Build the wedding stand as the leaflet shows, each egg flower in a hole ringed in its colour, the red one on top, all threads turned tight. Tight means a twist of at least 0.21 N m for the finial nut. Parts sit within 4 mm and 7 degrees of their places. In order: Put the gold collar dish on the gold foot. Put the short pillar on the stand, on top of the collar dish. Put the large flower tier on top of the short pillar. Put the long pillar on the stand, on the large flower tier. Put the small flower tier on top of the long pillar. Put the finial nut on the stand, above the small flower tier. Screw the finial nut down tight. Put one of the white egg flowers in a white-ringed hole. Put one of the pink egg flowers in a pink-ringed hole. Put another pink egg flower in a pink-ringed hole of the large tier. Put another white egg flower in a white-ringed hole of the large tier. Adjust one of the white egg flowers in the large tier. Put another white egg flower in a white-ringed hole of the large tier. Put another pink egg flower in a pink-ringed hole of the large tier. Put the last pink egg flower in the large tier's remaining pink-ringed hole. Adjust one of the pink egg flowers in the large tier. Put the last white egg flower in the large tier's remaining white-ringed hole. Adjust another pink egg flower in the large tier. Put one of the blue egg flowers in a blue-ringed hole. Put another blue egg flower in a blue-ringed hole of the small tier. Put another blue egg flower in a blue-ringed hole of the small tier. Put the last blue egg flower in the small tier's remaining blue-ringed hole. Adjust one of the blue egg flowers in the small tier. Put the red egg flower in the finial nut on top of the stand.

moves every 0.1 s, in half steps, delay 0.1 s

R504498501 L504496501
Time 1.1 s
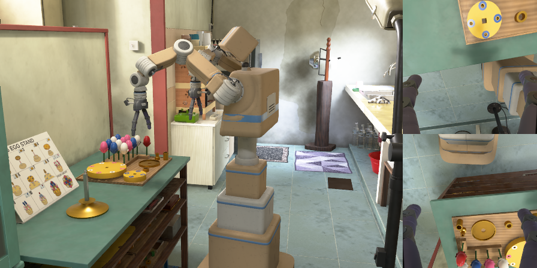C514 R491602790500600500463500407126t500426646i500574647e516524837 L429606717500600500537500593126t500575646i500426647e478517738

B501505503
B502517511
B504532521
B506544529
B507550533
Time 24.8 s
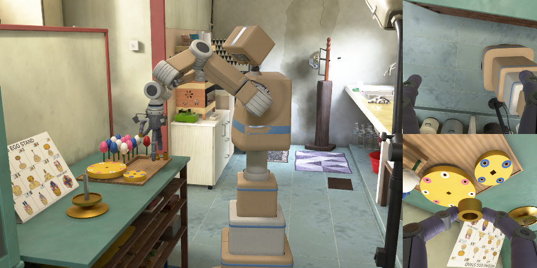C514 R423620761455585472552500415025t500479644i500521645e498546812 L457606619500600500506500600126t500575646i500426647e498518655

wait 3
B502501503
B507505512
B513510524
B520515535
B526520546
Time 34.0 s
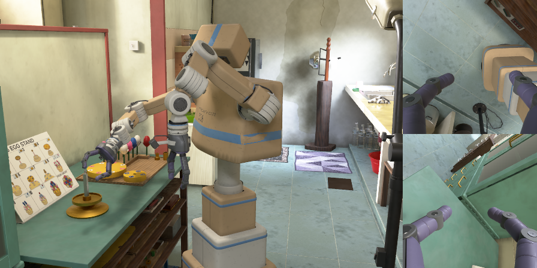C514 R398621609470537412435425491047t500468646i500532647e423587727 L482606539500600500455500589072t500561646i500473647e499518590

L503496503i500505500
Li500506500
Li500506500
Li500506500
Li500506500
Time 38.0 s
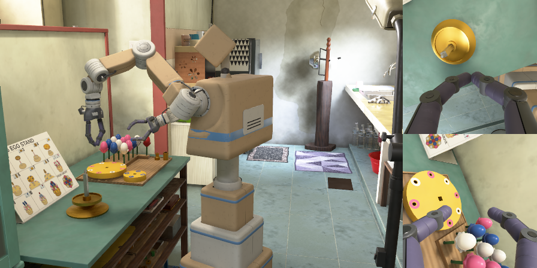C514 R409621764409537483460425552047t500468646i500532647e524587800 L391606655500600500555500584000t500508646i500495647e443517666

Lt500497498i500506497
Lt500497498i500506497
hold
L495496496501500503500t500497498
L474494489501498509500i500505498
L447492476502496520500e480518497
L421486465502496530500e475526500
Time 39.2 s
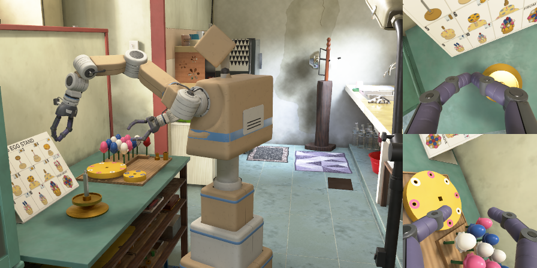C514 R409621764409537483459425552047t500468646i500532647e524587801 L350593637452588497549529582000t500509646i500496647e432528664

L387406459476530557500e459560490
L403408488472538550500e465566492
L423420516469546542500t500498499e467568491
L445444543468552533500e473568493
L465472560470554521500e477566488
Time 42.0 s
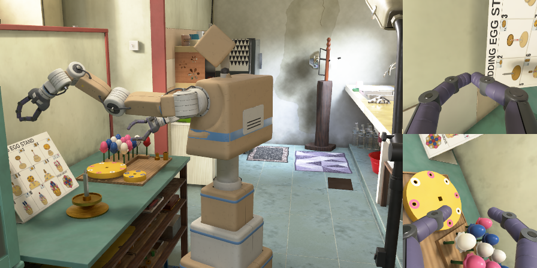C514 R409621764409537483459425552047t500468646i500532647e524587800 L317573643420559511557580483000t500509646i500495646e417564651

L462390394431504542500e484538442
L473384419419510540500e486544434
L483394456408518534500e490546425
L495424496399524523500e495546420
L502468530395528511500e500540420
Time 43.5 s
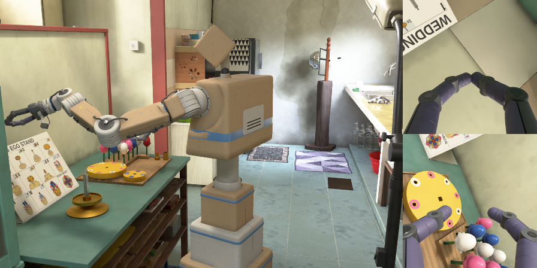C514 R409621763409537483459425552047t500468646i500532647e524587801 L315580633409535479496442419000t500509646i500495646e418582605

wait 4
L504496501
hold
hold
L503496503
L502496518496506501500
L504500556489520502500
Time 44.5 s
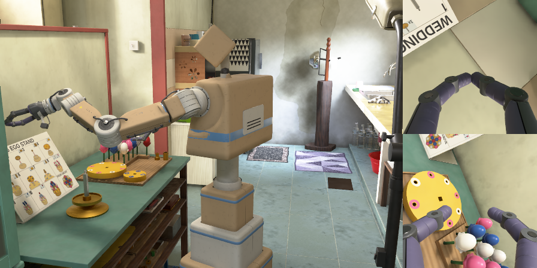C514 R409621763409537483459425552047t500468646i500532647e524587801 L315580634409535480496442419000t500509646i500495646e418582606

L508508608478540503500
L519520661467558504500e489490532
L539534703458574505500e488490540
L568550728453586507500e488490547
L601570737449596508500e489486551
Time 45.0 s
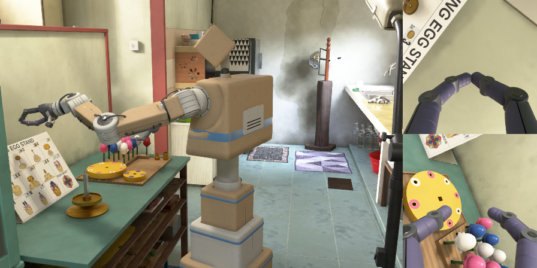C514 R409621763409537483460425552047t500468646i500532647e524587801 L320587675407532517464422449000t500509646i500495646e415580614

L626586712447596505500e490482547
L646596681450596504500e492484548
L651600640453588503500e494484542
L632588591461572502500e496484537
L607574558470558500500e498488531
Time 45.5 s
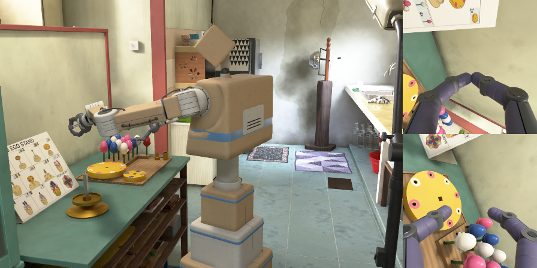C514 R409621763409537483459425552047t500468646i500532647e524587801 L354612725440548565457413525000t500509646i500495646e413576625

L571546528481538500500e499492523
L535520510490518499500e499496515
L512504502496506499500e499498508
Le500498506
L503496499
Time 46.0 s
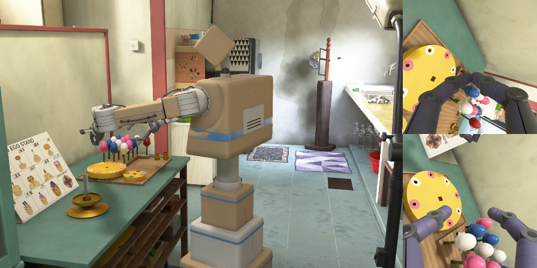C514 R409621763409537483459425552047t500468646i500532647e524587801 L367621731456556570465417544000t500509646i500495646e413575627

hold
hold
hold
L501498498
hold
hold
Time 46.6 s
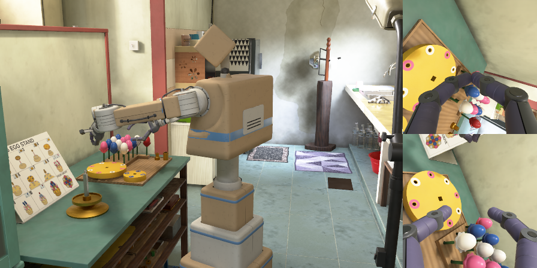C514 R409621764409537483459425552047t500468646i500532647e524587800 L367621730456556570465417544000t500509646i500495646e413575627

hold
R503502499e501526492 L503502499
R503516499e507570479 L503516499e501532504
R503534499e510600470 L503534499e502552505
R502548501e508610463 L503548499e502562505
R502546501e506598464 L503546499e502558505
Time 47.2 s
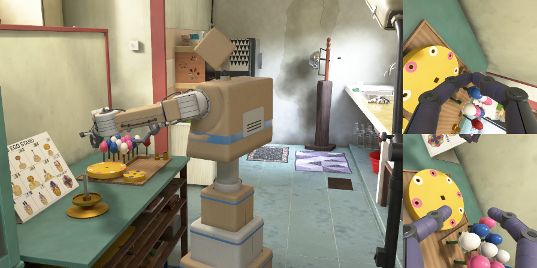C514 R409627763409537482459425552047t500468646i500532647e527606795 L367627730456556570465417544000t500509646i500495646e414584627

R503542499e501586466 L503540499e501554504
R503534499e498580468 L504534499e501552504
R502522501e494572468 L503522499e499544504
Re493548470 Le499526504
hold
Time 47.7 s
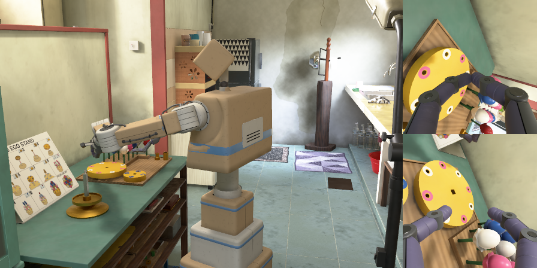C514 R409637763409537482459425552047t500468646i500532647e527626787 L367638730456556570465418544000t500509646i500495646e413596627

hold
R504500499
hold
R502500501t500505500i500495500 L502500501
R499510504 L497508503
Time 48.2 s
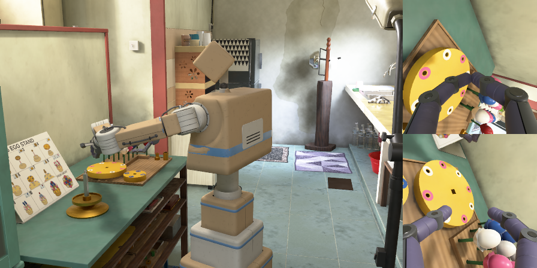C514 R409637763409537483459425552047t500468646i500532647e527626786 L367637730456556570465417544000t500509646i500495646e414596627

R495522509i500495500 L490520503
R491532514t500504500i500495500 L485532506
R488542517t500504500i500495500 L480540508
R485548518t500504500i500495500 L478544509
R485550518t500504500i500495500 L477548511
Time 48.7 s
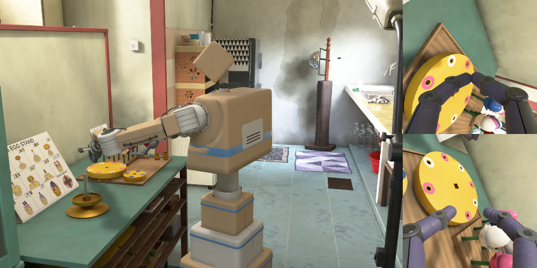C514 R406646767409537482459425552032t500475646i500524647e526627784 L362646732457556570465418544000t500509646i500495646e415600632

R486544516t500504500i500495500 L479544512501500503500
R487542514t500504500i500495500 L483540513i500504499
R487536513t500504500i500495500 L488536511
R492530510t500504500i500495500 L491528508
R496524505t500504500i500495500 L496524505i500504498
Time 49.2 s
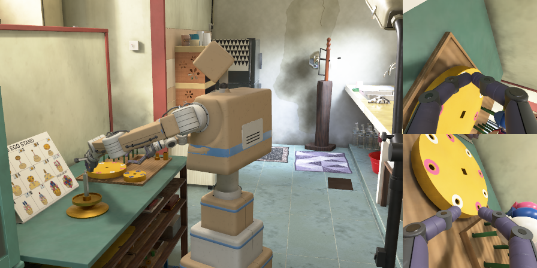C514 R402658771409537482460425552019t500481646i500517647e522627781 L357658735457556571466417544000t500509646i500495646e418604640

R499520504t500504500i500495500 L499520504
R499520502t500504500i500495500 L499518502
R499518502t500504500i500495500 L501518503
R499516502t500504500i500494500 L500518500
R499514502t500504500i500494500 L502514501
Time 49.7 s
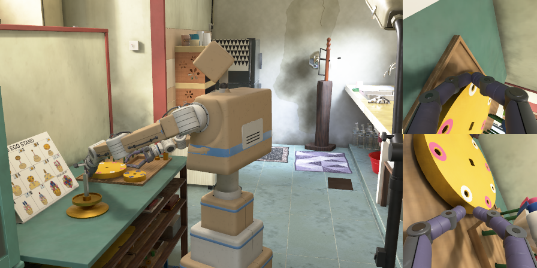C514 R400664772409537483460425552006t500487646i500510647e520627778 L355664736456556571466417544000t500509646i500496646e420606645

Rt500504500i500495499 L503506499
R503500499t500504500
Rt500504500i500498500
Rt500503499i500494498
Rt500505497i500491496
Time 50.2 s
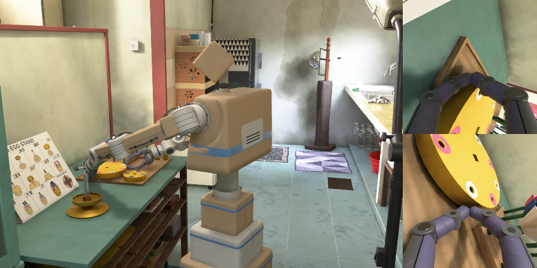C514 R400666772409537483459425552000t500492646i500505647e519626778 L355666737456556571466417544000t500509646i500496646e420607646

Rt500503498i500493497
R504496499
R506496502
hold
Rt500503499
Ri500495498
hold
R499494496t500503499 L508494501i500503499
R493494489 L513494505
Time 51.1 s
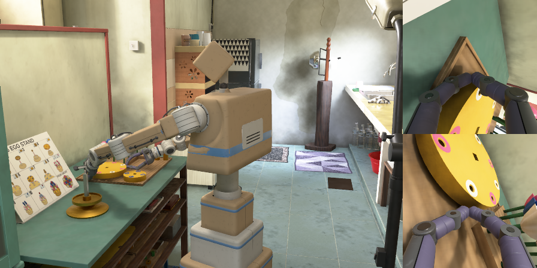C514 R400666772409537483459425552000t500492646i500505647e519626778 L355666737456556571466417544000t500509646i500496646e420607646

R489494488 L516496508
R487496487t500502499 L520496511i500503498
R488494485t500515492i500477487 L523496514t500485492i500521487
R491494484t500525484i500463473 L523496514501504498500t500475484i500536473
Rt500530479i500458464 Lt500470480i500542465
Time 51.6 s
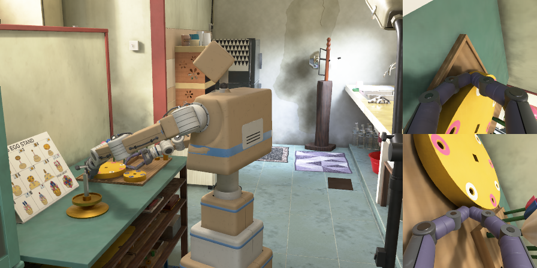C514 R398667772409538484459425552000t500493644i500504645e517626777 L356666737455556569465417544000t500507644i500496645e420607645

Rt500529480i500458465
Rt500529481i500458466
R495482484 L523484514
R496464482 L523466512
R500444477499498502500 L528450510t500471481i500542466
R507434473 L535440503
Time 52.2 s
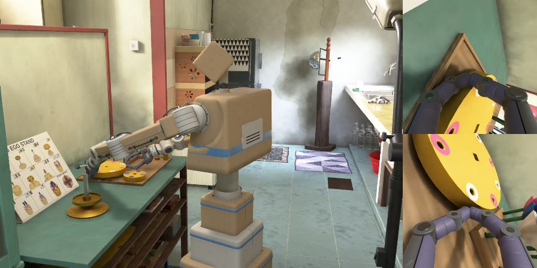C514 R399663771409538484459425552000t500494644i500503645e519626778 L356662737455556569465417544000t500506644i500496645e418605642

R515426467 L544432496
R522420461e515498518 L552424490
R525414458 L555416487
R525412458 L553416488
R516406465 L543410498
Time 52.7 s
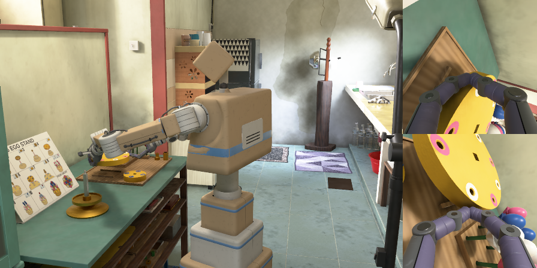C514 R406644765409539484459425552000t500494644i500503645e526627784 L364643731454556569465417544000t500506644i500496645e414598627

R501404479 L529408508
R482410492497502503500 L504414527501512498500
R464422500497512503500 L476426551501520498500
R456436504499516502500 L467442561501524498500
R461454502499516502500 L472458558501522498500
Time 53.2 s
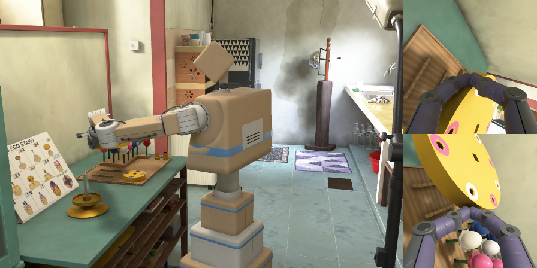C514 R404624766408538490463425555000t500494644i500503645e518620785 L360623734460556572468417546000t500506644i500496645e412586636

R474472495499510504500 L492472542502516501500
R484484492 L512482525
hold
hold
R492492487
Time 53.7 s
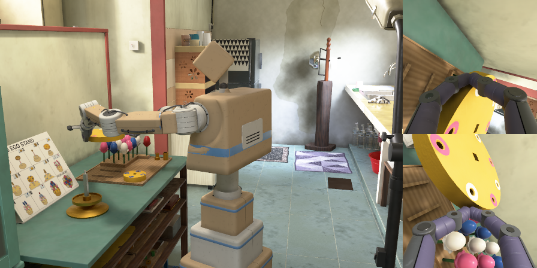C514 R401620768408538497467425557000t500494644i500503645e516618784 L354619739465556575471417548000t500506644i500496645e413582642

B498502501
B494508503
B488515506
B482522509
B476530512
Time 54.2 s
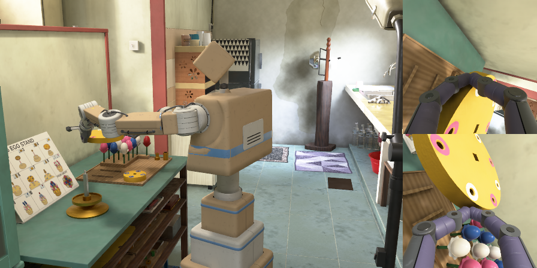C514 R400620758408538495466425557000t500494644i500503645e515619776 L354619729463556574470417548000t500506644i500496645e415582632

B471536514
B467541516
B464545518
B462548519
B460549519
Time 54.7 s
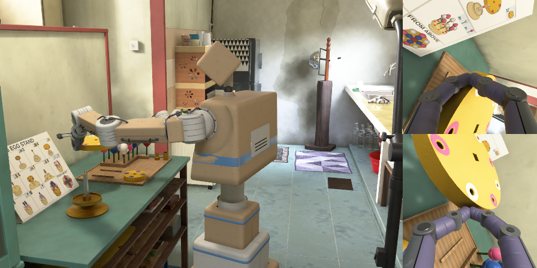C514 R399620721408538490463425554000t500494644i500503645e512619746 L355619689459556572467417546000t500506644i500496645e421582597

B459549520
B461548520
B463546518
B466543517
B469538515
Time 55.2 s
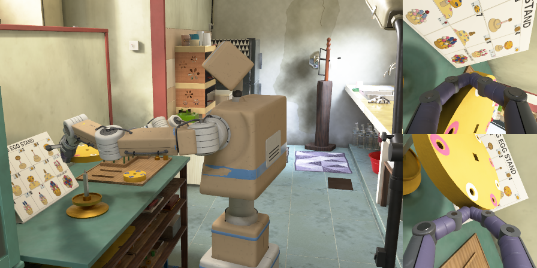C514 R400620679409538483459425551000t500494644i500503645e512619713 L358619644454556569464417543000t500506644i500496645e431582557

B474532513
B480525510
R492494491497498501500 B485519507
B492511504
hold
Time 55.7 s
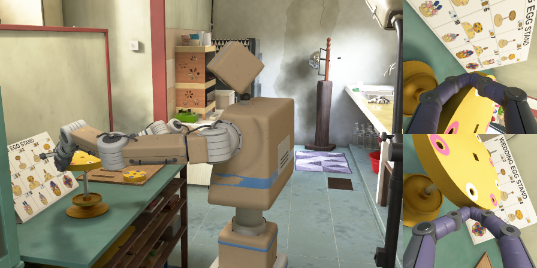C514 R402620659410539480457425550000t500494644i500503645e512618696 L362619622451556567463417542000t500506644i500496645e437582539

R493492489
hold
hold
hold
hold
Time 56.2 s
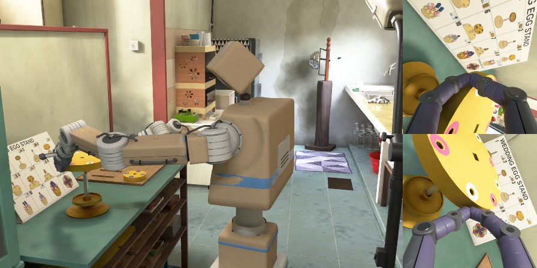C514 R402620659410539480457425550000t500494644i500503645e512618696 L361619622451556567463417542000t500506644i500496645e437582538

hold
R497502490 L521506524500508500500
R503512492499500502500 L524516527
R502514494 L526520530503508499500
R500514494497500501500 L524518527
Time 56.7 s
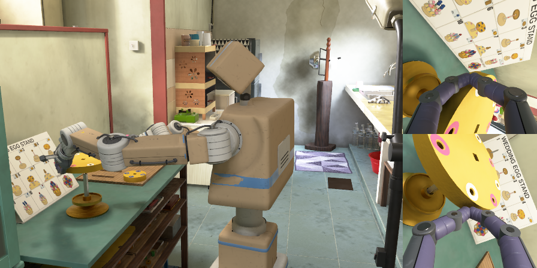C514 R403623660410539481457425550000t500494644i500503645e514620697 L362622624453556568463417543000t500506644i500496645e437583539

R497516490 L524522523
R496520488 L523524520
R494520485 L521522518
R494518487 L521522518
R494514487 L521518518
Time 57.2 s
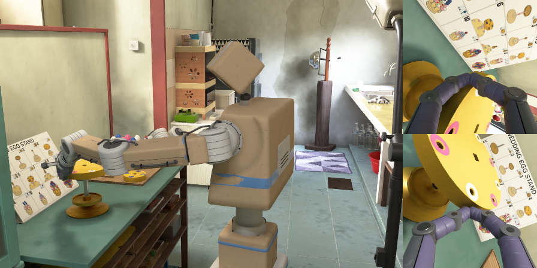C514 R404630661410539481457425551000t500494644i500503645e516623696 L362629625453556568463417543000t500506644i500496645e437587540

R494510487 L521510518
L521504518
hold
hold
hold
R494516485 L519520517
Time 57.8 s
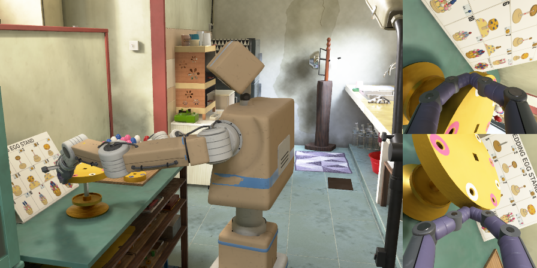C514 R404632661410539481457425551000t500494644i500503645e517624696 L362631625453556568463417543000t500506644i500496645e438588540

R494542485 L519546517
R494558487 L521562518
R494560487 L521566518
R494558485 L521562518
R494550485e498506482 L521552518
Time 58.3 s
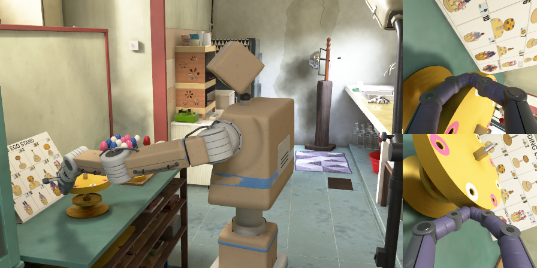C514 R403646661410539481457425551000t500494644i500503645e521629694 L362646625453556568463417543000t500505644i500496645e440596543

R494532487e493502485 L521536518
R494516487e490500486 L521524518
R494504485e489498488
L521500518
hold
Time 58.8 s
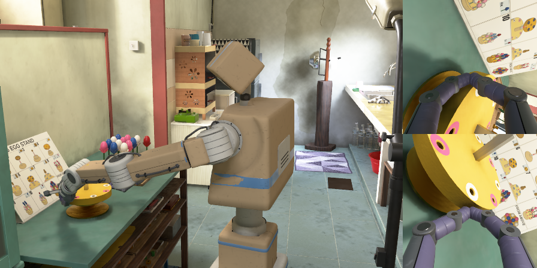C514 R404654661410539481457425551000t500494644i500503645e522630693 L362653625453556568464417543000t500506644i500496645e441599546

R494492487
R496492488t500528482i500459467 L519496517i500542466
R502492494t500519489i500470479 L513496511t500480488i500532478
R510492501t500499498i500496495 L505498504t500497498i500509494
R518494508t500484502i500517501 L497496497t500509502i500490501
